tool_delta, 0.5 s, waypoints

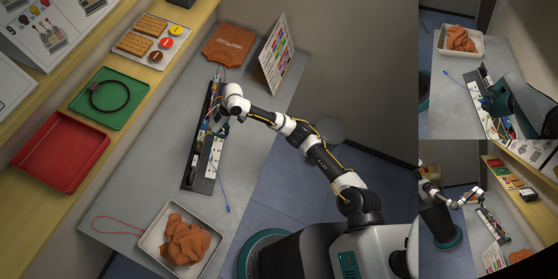R 84 1046 548, 31 95 -5, -87 26 -43, 0, tips 16 36 125, 18 53 126, 6 45 63, -10 43 56, -22 42 51. Base. Camera 1352, 2 89 45, 100 -2 0

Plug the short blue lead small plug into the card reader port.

R465603521495454545500t503514495i501486495m500499501r500500500l501500500 B500500500
